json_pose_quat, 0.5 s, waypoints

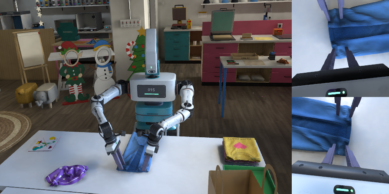R 612 -125 779, 1 29 -96, 100 -1 1, 36. L 611 11 779, 0 -30 -95, -100 1 0, 37. Base. Camera 1928 264 1725, -92 -16 -35, -15 99 -4
{"right": {"position": [0.612, -0.125, 0.779], "rotation": [0.102, -0.703, -0.696, -0.108], "gripper": 0.036}, "left": {"position": [0.611, 0.011, 0.779], "rotation": [0.106, 0.695, -0.703, 0.107], "gripper": 0.037}, "base": [0.000, 0.000, 0.000]}

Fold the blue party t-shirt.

{"right": {"position": [0.605, -0.125, 0.774], "rotation": [0.107, -0.703, -0.695, -0.104], "gripper": 0.017}, "left": {"position": [0.604, 0.012, 0.775], "rotation": [0.106, 0.696, -0.703, 0.101], "gripper": 0.017}}
